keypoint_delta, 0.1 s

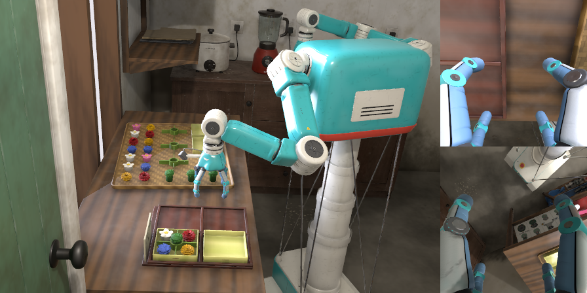R 363 512 1851, 0 100 0, -94 0 -33, 126, tips 0 -73 123, 72 0 123, 0 72 123, -72 0 123. L 7 718 1215, -1 100 1, -73 -1 68, 100, tips 0 57 123, 57 0 123, 0 -57 123, -57 0 123. Base. Camera 792, 2 43 90, 100 -5 0

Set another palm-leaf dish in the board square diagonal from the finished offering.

R500500500 L492499553496500504502501497t500500500i500500500m500500500r500500500
